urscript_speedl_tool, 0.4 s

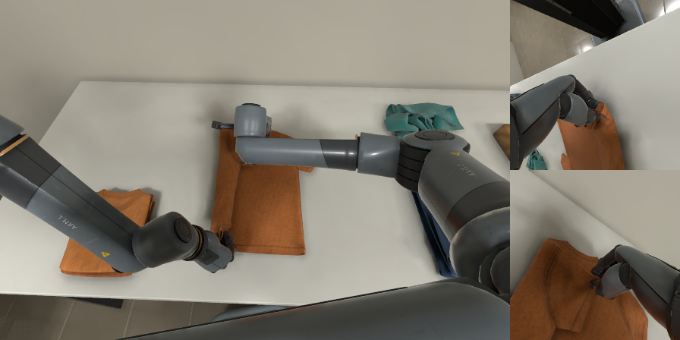R 0 601 513, 0 100 0, 27 0 96, 0, tips 17 45 121, 24 57 125, 6 57 125, -13 51 121. L -96 607 199, 2 72 69, -57 -56 60, 0, tips 14 -42 124, 24 -51 125, 6 -53 126, -13 -48 121. Base. Head -9 56. Camera 1440, 0 83 56, 100 0 0

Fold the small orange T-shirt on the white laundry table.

speedl(in_tool([-0.010, 0.001, 0.014, 0.00, 0.00, 0.00]), a=5) # right
rq_move(255) # right
set_thumb([0.000, 0.000, 0.000]) # right
set_index([0.000, 0.000, 0.000]) # right
set_middle([0.000, 0.000, 0.000]) # right
set_ring([0.000, 0.000, 0.000]) # right
speedl(in_tool([0.001, -0.006, 0.002, -0.02, 0.00, 0.19]), a=5) # left
rq_move(255) # left
set_thumb([0.000, 0.000, 0.000]) # left
set_index([0.000, 0.000, 0.000]) # left
set_middle([0.000, 0.000, 0.000]) # left
set_ring([0.000, 0.000, 0.000]) # left
set_base([0.000, 0.000, 0.000])
set_head([0.00, 0.00])
